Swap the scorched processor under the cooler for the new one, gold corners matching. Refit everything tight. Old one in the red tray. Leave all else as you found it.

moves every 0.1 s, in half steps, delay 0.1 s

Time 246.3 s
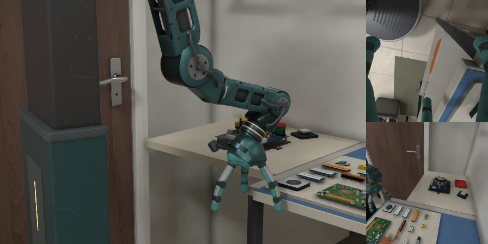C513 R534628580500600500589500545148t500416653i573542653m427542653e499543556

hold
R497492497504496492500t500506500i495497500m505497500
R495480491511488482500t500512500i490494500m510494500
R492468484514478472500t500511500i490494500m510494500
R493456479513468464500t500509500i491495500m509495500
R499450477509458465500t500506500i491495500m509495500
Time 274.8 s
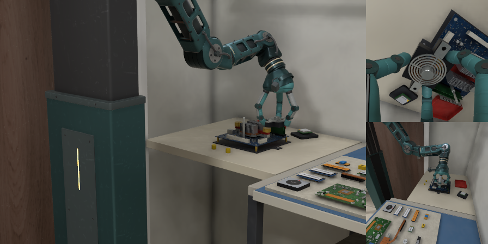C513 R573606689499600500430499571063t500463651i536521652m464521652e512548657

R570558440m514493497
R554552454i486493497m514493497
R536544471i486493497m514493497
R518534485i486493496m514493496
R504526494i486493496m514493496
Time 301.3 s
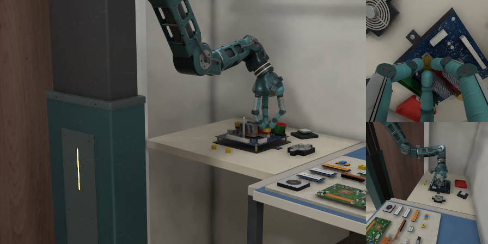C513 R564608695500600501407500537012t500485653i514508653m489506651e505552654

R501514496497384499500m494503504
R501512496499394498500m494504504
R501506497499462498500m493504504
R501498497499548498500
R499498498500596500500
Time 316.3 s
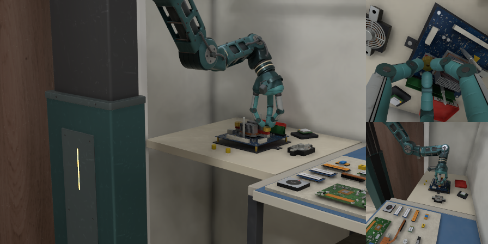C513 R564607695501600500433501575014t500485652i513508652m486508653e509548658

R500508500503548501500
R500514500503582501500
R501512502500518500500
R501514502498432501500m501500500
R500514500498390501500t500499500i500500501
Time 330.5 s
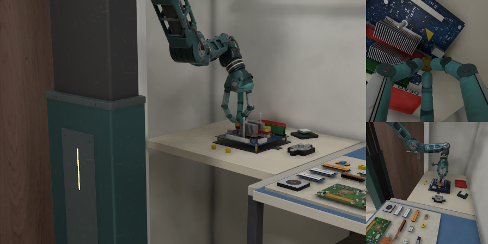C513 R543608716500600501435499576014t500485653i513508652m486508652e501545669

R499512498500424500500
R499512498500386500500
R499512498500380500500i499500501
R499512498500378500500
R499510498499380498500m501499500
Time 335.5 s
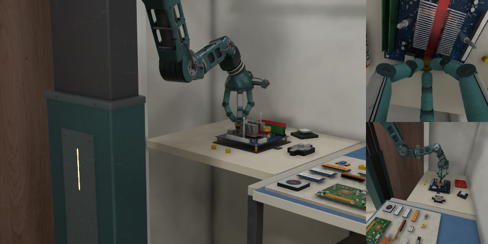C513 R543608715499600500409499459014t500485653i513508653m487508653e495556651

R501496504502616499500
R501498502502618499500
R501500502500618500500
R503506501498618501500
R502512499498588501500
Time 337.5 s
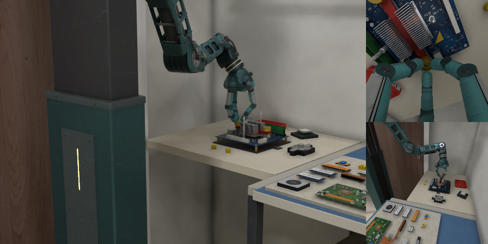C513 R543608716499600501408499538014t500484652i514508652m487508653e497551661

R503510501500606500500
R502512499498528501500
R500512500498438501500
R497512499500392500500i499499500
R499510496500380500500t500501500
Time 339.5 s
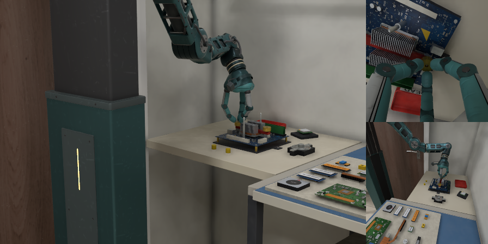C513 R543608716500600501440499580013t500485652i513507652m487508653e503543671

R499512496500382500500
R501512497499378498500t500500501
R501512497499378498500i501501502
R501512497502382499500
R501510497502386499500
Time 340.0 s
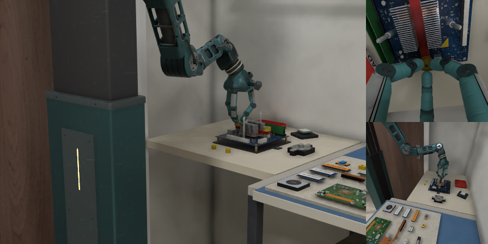C513 R543608716499600500400499491013t500485652i513507652m487508653e496553656

R502504499501430497500
R502498499501518497500i502501502
R503494501500584500500i502501501
R501494502502610499500
R501496502502618499500i500500499
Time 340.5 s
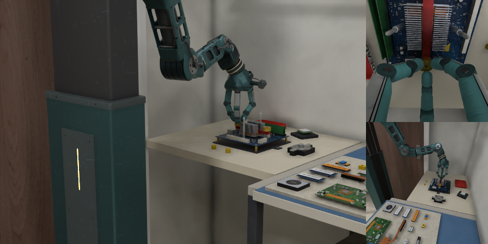C513 R543608715499600499404499471014t500485653i514508654m487508653e495555653

R501498502500618500500
R501500502500618500500
R501508502500618500500
R503512501500582500500
R502512499498490501500
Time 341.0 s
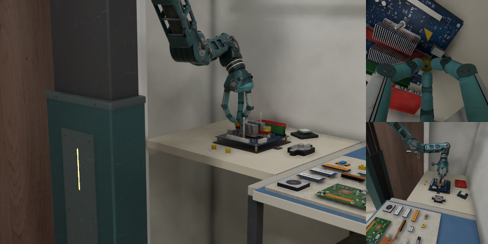C513 R543608716500600501437499578014t500485653i514508653m487508653e502545669

R497512499500414500500i499500500
R497512499500384500500t500499500
R499512498500380500500
R499512498500378500500
R499510498499380498500
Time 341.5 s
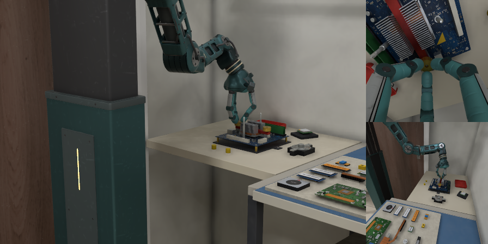C513 R543608716499600500402499520014t500485652i514508652m487508653e497551661

R499508498501384497500i499499500
R502504499502410499500
R502498499502490499500
R500492500502570499500
R499492503500606500500
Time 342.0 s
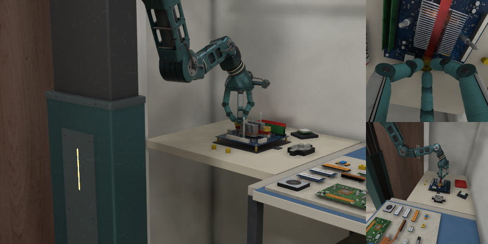C513 R543608715499600500410499456014t500484652i513507652m487508653e495556650

R501496504500616500500
R501498502499618498500i501500500
R501498502499610498500
R502498499499568498500
R502498499500524500500
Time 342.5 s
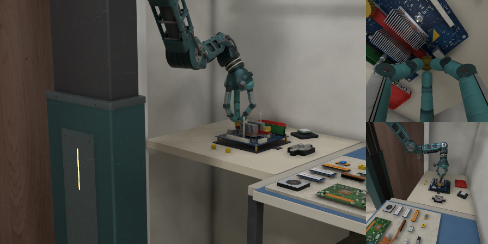C513 R543607716500600500415500553014t500484652i513508652m487508653e499548665

hold
R500500500500500500500
hold
R498502501500508500500
R499508503501548502500
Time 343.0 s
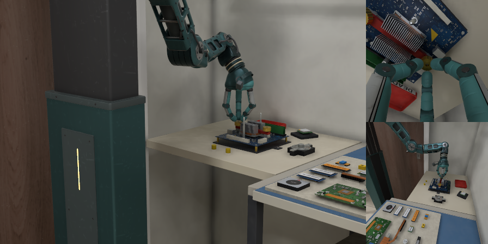C513 R543607716500600500418500558014t500484652i513508652m487508653e500547666

R501512502501576502500
R502512499500516500500
R499512498500432500500
R499512498500388500500
R499512498499380498500
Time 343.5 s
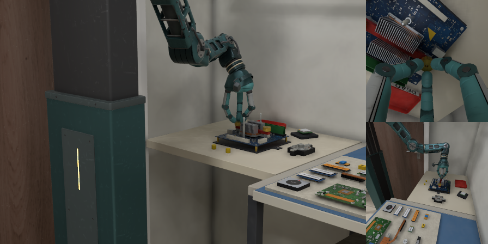C513 R543608716500600501417499556014t500485652i514508652m487508653e501546668

R499512498499378498500t500500501
R499512498500378500500
R499510498500384500500i499499500
R499506498499394498500t500499501
R499500498499464498500
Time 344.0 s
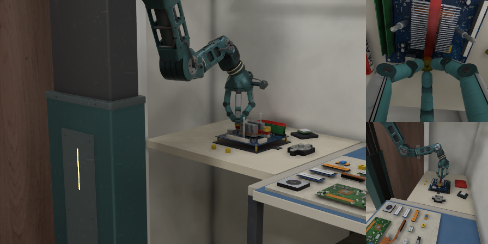C513 R543608716499600500407499462014t500485652i514508652m487508653e495555652

R500494500500550500500
R500494500500600500500
R501496502502614499500
R501496502502618499500
R501498502500618500500
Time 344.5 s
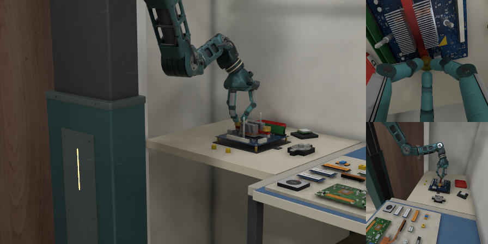C513 R543607716499600501401499512014t500484653i513507652m487508653e496553657

R503504501498618501500t500500499
R503510501498614501500
R501510502498548501500
R500512500500452500500
R499514498500396500500
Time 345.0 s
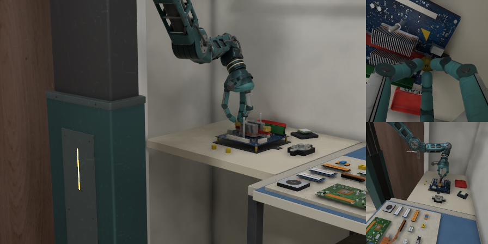C513 R543608716499600500435499576013t500484652i513507652m487507652e503543671

R499512496499380498500i501500501
R501512497499378498500t500501501
R502512499500378500500
R501510497502382499500t500500501
R499508498502388499500
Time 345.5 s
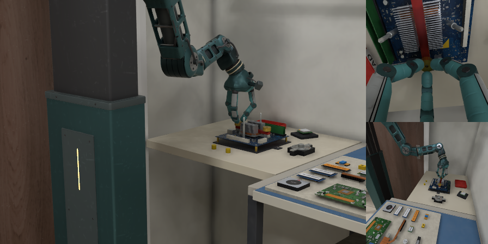C513 R543608716499600500401499488013t500486652i513508652m487508653e496554656

R500502500501440497500t500499501
R500496500502526499500
R498492501500588500500
R499494503500612500500
R501496504502618499500
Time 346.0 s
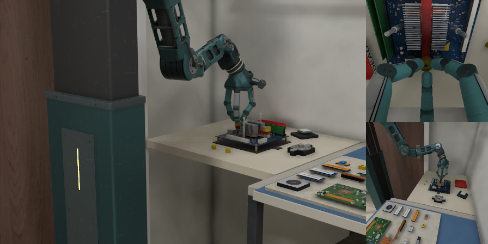C513 R543607716499600500401499483014t500485653i514508653m487508653e495555653

R503498501499618498500
R503502501500618500500
R501508502500616500500
R500512500498574501500
R500512500498480501500t500500499
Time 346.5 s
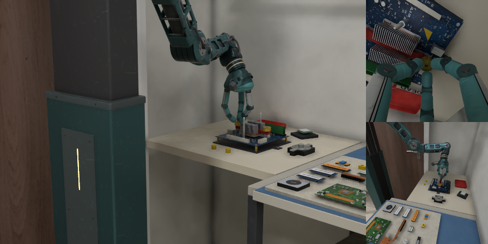C513 R543608716500600501438500579014t500485653i514508653m487508653e502544670

R499512498500410500500
R499512498500384500500
R499512498500378500500i499500500
R499512498500378500500
R499510498501380497500
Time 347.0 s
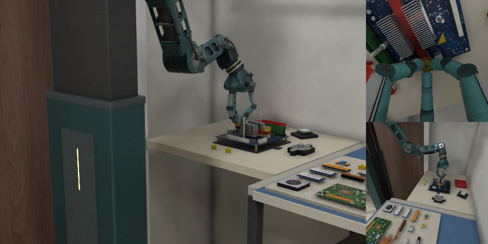C513 R543608716499600500400499506014t500485652i514508652m487508653e497551660

R499508498501386497500
R502504499501416497500t500500501
R502496499502498499500
R500492500500574500500
R501494502500608500500
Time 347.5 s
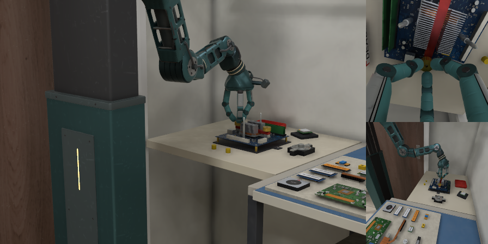C513 R543608715499600500409499458014t500485653i513508652m486508653e495556650

R501496502502616499500
R501498502502618499500
R501500502500618500500
R501506502498618501500
R501510502498596501500
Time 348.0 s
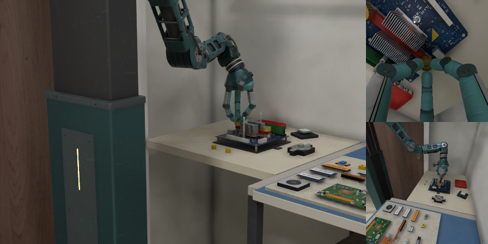C513 R543607716500600501421499561014t500485653i513508652m487508653e499548665

R502512499500510500500
R499512498500426500500
R499512498500388500500
R499514498499380498500i500500501
R499514498499378498500
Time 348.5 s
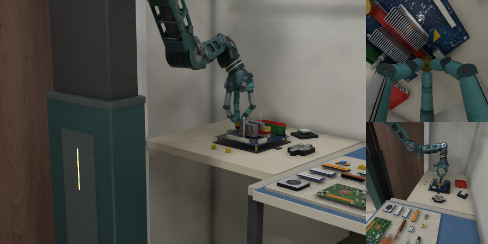C513 R543608716499600501406499535013t500485653i513508652m487508653e499548665

R501512497500380500500
R501510497500384500500
R502508499501398497500t500499499
R502500499501472497500
R500494500502556499500
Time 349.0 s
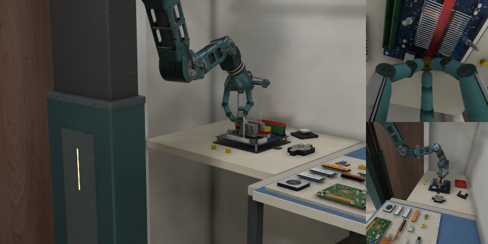C513 R543608716500600499418499443014t500485652i513507652m486508653e495556650

R501494502502602499500
R501494504502616499500t500501501
R501496502500618500500
R501498502500618500500
R501504502500618500500
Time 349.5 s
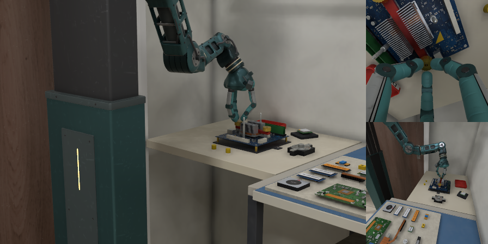C513 R543607716499600500403499525014t500485652i513508653m487508653e497551661

R501512502500612500500
R502512499498538501500
R499512498498444501500t500499500
R497512499500394500500
R499512498500380500500
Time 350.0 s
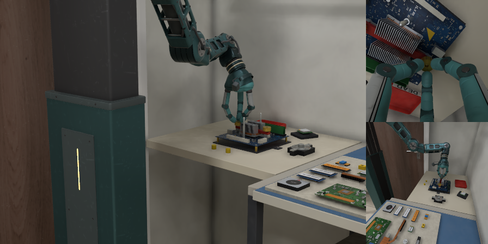C513 R543608716500600500420499560013t500485652i514508653m487508653e501545669

R499512498500378500500
R499512498502378499500t500499501
R501510497502382499500
R499508498501388497500
R502502499501446497500
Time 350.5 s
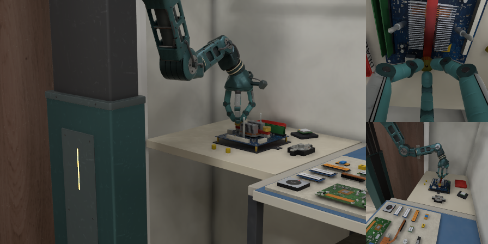C513 R543608716499600500410499456014t500485652i513508653m487508653e495555653

R502496499502536499500
R501492502500594500500t500499501i500500499
R499494503500612500500
R501496504502618499500i500500499
R501498502500618500500i500500501
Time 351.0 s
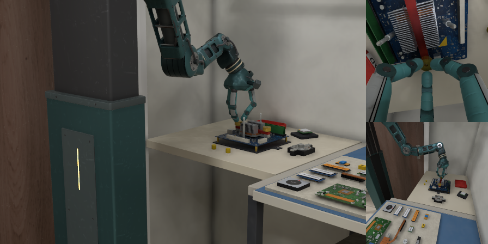C513 R543607716499600500400499508014t500484653i513508652m487508653e496553656

R503498501499590498500t500501499i500500501
R503498501499544498500
R500500500
hold
hold
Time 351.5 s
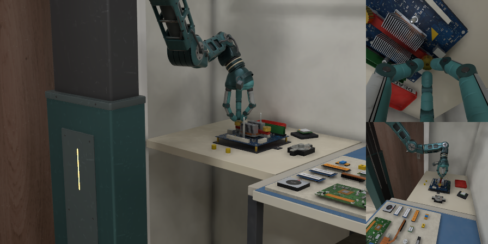C513 R544607716500600500418500557014t500485652i513508653m487508653e500547666

R498508501501550502500
R500514500501582502500
R503512501500518500500
R500512500500432500500
R497512499500388500500t500499501
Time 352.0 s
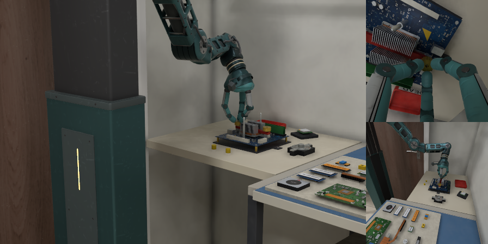C513 R543608716500600501431499572013t500486652i514508653m487507652e503543671

R499512498499380498500
R500512500499378498500
R500512500498380501500t500498501
R499510498500384500500
R499508498501394497500t500498502m499500500
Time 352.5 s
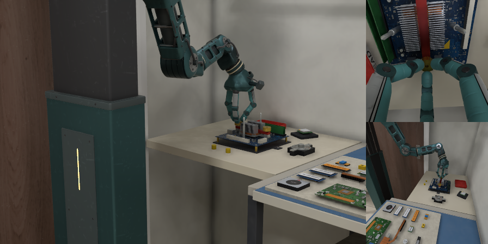C513 R543608716499600500404499472013t500486652i514508653m487508652e496554655

R500502500501464497500t500498502
R500494500500550500500t500497502i499499499
R500494500500598500500
R501496502500614500500
R501496502500618500500t500501499i501500500
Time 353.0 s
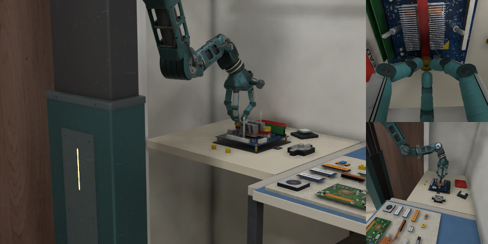C513 R543607715500600500401500490015t500483654i513507652m486508652e495555654

R501496502500618500500
R501504502500618500500
R501510502500616500500
R503512501500548500500
R502512499498452501500
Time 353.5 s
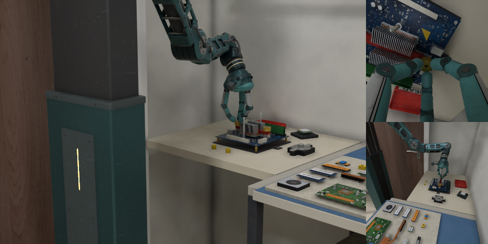C513 R543608716500600501441499581014t500484653i513508652m486508652e502544670

R499512498500396500500i500500501
R499512498500380500500m501500500
R499512498499378498500t500501500i500500501
R500510500499380498500
R500508500502382499500
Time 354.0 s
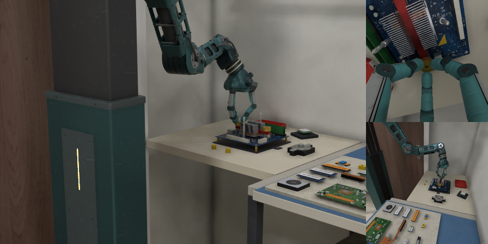C513 R543608716500600500400500500015t500485652i514508652m486508653e497552659

R499506498502386499500
R500502500501438497500i499499501m502499500
R500494500502526499500
R500492500500590500500i499499500
R501494502500612500500
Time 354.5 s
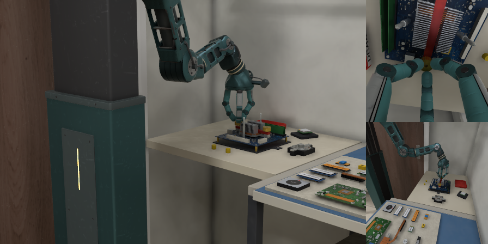C513 R543607715499600500407499463013t500485652i513508653m487508653e495556651

R499496504501616497500t500499500i500500499m500500499
R501498502499618498500m499500500
R503502501500618500500
R501508502500618500500
R500512500500572500500
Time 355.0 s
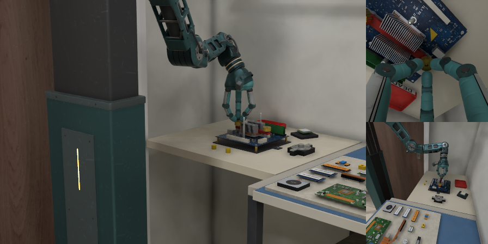C513 R543607716500600501425499566013t500484652i513507652m487507652e500547666

R502512499500480500500
R499512498500410500500
R499512498500384500500
R501512497498380501500t500501500i500500501
R501512497499378498500
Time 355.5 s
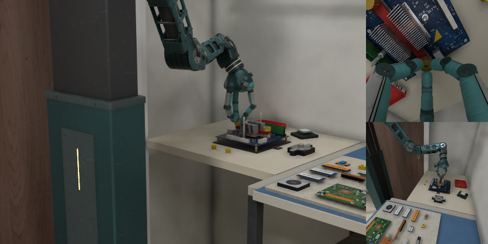C513 R543608716499600501404499528014t500484652i513507652m487508652e498549663

R501512497501380497500
R502510499501384497500
R502504499501416497500
R502498499502500499500
R502494499500574500500
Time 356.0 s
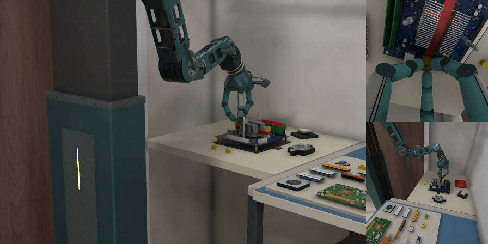C513 R543608715500600500417500445014t500485652i513507652m487508653e495556650

R501494502500608500500
R499494504502616499500
R501496502501618497500
R501500502500618500500
R501508502500618500500t500499500
